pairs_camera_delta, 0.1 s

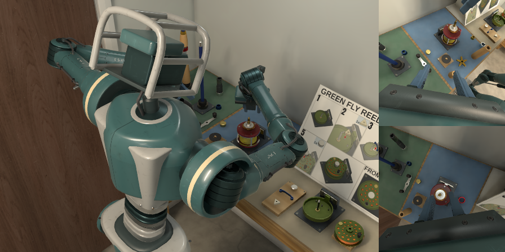R 220 -60 1841, 12 42 90, 98 9 -17, 34. L 0 -85 1908, 66 63 41, -15 65 -75, 58. Base. Camera 1336, -4 -76 -65

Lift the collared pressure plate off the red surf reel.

R: position x=+0 y=+5 z=+9 rotation rx=+0.4 ry=-0.1 rz=+0.2 | L: position x=+0 y=+0 z=+0 | base forward=+0 left=+0 turn_left=+0.0
